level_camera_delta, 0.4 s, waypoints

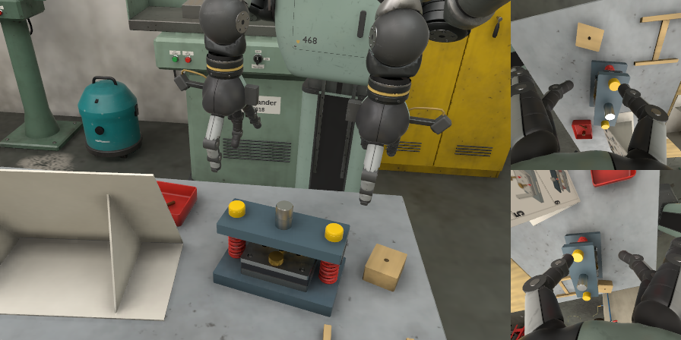R -46 396 695, -1 100 1, 35 0 94, 69, tips 0 -44 144, 23 102 129, 0 43 146, -23 103 129. L 196 396 606, -1 100 0, -35 0 -94, 69, tips 0 44 145, 23 -98 133, 0 -42 147, -23 -101 130. Base. Camera 610, 1 53 85, 100 -2 0

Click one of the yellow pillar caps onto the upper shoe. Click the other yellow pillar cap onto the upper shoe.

done
